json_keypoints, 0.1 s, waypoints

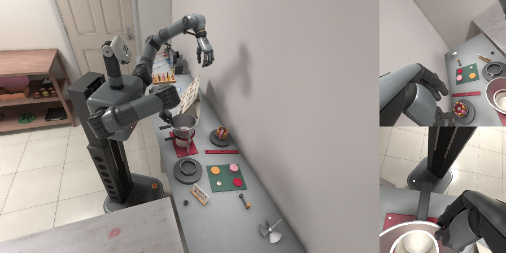R 277 182 184, 64 -6 -76, -77 -4 -64, 0, tips 17 38 123, 24 52 124, 6 53 124, -13 48 121. L 418 341 545, 0 0 -100, -71 70 0, 32, tips 17 -22 124, 26 -71 125, 6 -71 125, -15 -71 121. Base. Camera 510 -724 1023, -8 73 -68, 98 19 8
{"right": {"points": [199.6, 188.8, 275.1, 284.5, 182.6, 190.0, 269.2, 181.8, 177.1], "thumb": [17.0, 38.4, 122.8], "index": [23.9, 52.2, 124.2], "middle": [5.6, 53.1, 123.7], "ring": [-12.6, 47.5, 120.9]}, "left": {"points": [417.4, 340.7, 665.1, 399.1, 359.3, 545.0, 436.5, 322.6, 545.1], "thumb": [16.5, -21.9, 123.7], "index": [25.7, -70.7, 124.8], "middle": [5.6, -71.0, 124.7], "ring": [-14.8, -71.3, 120.9]}, "base": [0.0, 0.0, 0.000]}

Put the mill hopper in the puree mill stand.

{"right": {"points": [215.3, 188.5, 281.1, 293.6, 182.7, 189.8, 276.9, 182.0, 177.8], "thumb": [23.5, 74.5, 101.9], "index": [22.0, 30.3, 113.1], "middle": [5.6, 42.1, 117.8], "ring": [-12.6, 46.0, 120.3]}, "left": {"points": [417.5, 339.5, 665.3, 399.3, 358.7, 545.3, 436.9, 321.6, 545.2], "thumb": [16.5, -22.1, 123.7], "index": [25.8, -70.8, 124.8], "ring": [-14.9, -70.9, 120.8]}}
